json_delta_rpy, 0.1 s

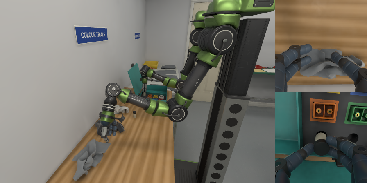R 494 -353 956, 0 0 -100, -18 98 0, 19, tips 0 -20 145, 12 16 147, -12 17 147. L 543 401 1000, -1 0 -100, 9 100 0, 33, tips 0 26 145, 12 -25 146, -12 -24 146. Base. Camera 276 944 1494, 20 -90 -38, -98 -21 0

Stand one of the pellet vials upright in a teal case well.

{"right": {"position": {"x": 0.5, "y": 0.0, "z": -1.9}, "rotation": {"roll": 0.0, "pitch": -0.2, "yaw": -0.3}, "grip": 0.03}, "left": {"grip": 0.27}}
